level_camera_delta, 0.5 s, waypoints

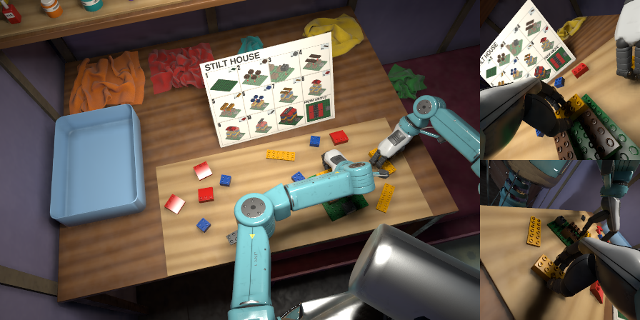R 395 1041 524, 0 100 0, -87 0 -49, 26, tips 16 25 124, 24 66 125, 7 66 125. L 223 1011 474, 1 100 3, 37 2 -93, 25, tips 16 -27 124, 24 -67 125, 7 -66 124. Base. Camera 1851, -6 89 46, 100 7 0

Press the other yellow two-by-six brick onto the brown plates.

R492482496500511500485t504539483i497479493m498479491 L500501499498500501486t501491498i500504499m500504499 B500500500
